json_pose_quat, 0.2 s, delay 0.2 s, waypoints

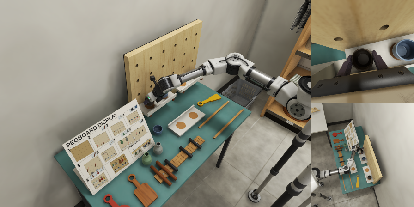R 959 72 902, 52 -15 -84, -29 -96 -1, 57. Base. Camera 481 894 1801, 34 -63 -70, -88 -48 1
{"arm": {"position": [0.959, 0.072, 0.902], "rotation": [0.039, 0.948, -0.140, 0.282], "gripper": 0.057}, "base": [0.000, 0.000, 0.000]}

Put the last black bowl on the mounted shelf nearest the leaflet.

{"arm": {"position": [0.960, 0.072, 0.887], "rotation": [0.040, 0.944, -0.140, 0.296], "gripper": 0.047}}
